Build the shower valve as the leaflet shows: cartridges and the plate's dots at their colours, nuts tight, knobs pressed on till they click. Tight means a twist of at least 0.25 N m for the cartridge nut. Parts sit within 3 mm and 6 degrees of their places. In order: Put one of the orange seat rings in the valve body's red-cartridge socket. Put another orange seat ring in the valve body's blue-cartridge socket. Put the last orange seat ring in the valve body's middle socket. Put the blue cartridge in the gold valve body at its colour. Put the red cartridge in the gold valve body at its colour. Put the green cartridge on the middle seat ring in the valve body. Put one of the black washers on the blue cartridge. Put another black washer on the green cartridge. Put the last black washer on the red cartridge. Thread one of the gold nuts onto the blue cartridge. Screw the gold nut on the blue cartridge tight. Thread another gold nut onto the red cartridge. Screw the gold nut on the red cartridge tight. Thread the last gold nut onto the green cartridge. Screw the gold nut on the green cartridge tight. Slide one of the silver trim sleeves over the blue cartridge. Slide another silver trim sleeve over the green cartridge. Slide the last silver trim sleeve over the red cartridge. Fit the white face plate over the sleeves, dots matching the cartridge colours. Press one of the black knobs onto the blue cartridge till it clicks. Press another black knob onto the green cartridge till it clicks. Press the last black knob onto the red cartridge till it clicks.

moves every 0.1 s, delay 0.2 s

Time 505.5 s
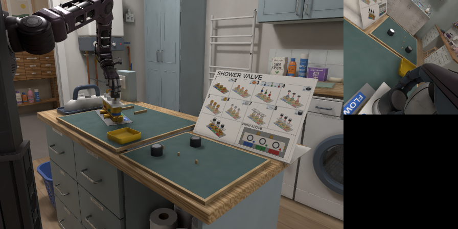C515 R434555545500600500551500414034t512515604i520562605m505561605r491536547l482535543e428463521

R500505499
R500505499
hold
R500504500
hold
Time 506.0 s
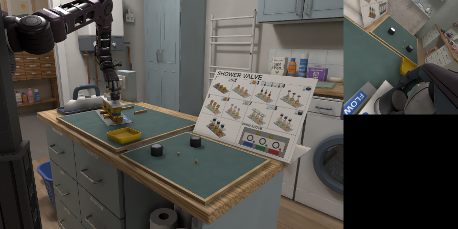C515 R434556545501600500551500414034t512514604i520561605m505561605r491536547l482535543e428464521

hold
R500502500
R500501500t504526493
R500499500
R500498500
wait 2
Rt502514498i499493499m500493499
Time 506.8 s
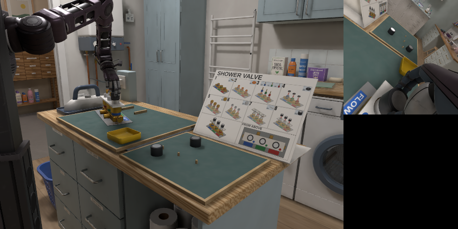C515 R434556545500600500551500414038t511512605i520562606m505562606r491536547l482535543e428463521

Rt499500500i500499500m500499500
Rt500498500i500502500m500502500
Rt500496500i500504500m500504500
Rt501492500i500510500m500510500r500500501l500500501
R499499499m500510500r501497503l501497503
Rt501496500i500506500m501506500r500498505l500499503
Rt501500500r500499503l501499505
R499494498r500500502l500500504
R500485498r500500502
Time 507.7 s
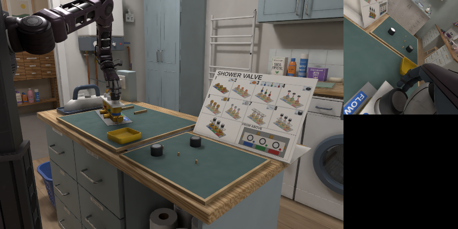C515 R434556546500600500551500414054t512505605i520572606m505572606r492533551l482533545e428463521

R505479490500499500500l500499502
R512476478r500500502l500500501
R519484465500498500500r500500502l501500501
R523498456500498500500
R526508452499497500500r500500502e522491475
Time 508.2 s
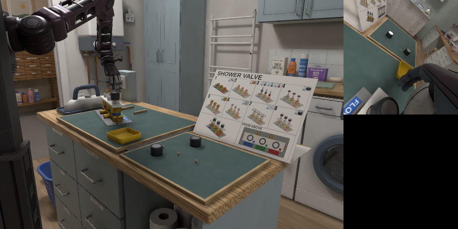C515 R437548540500600501552500414053t513506605i520572606m506572606r492533553l482533549e434455513

R526512452499497500500e519494477
R526512453e518495478
R526512452500498499500e517496478
R526512453500497499500e513496481
R526512453e510497483
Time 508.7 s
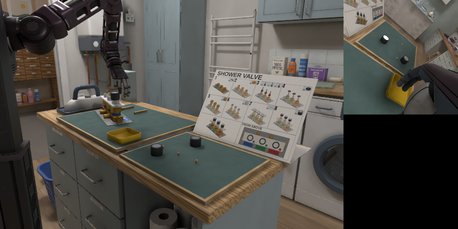C515 R450552517500600500556501417053t513506605i520572606m506572606r492533556l482533550e444452500

R526511453499498500500e509498485
R527511452499498500500e508499488
R527512452500497499500
R526512453500497499500
R526512453500497499500
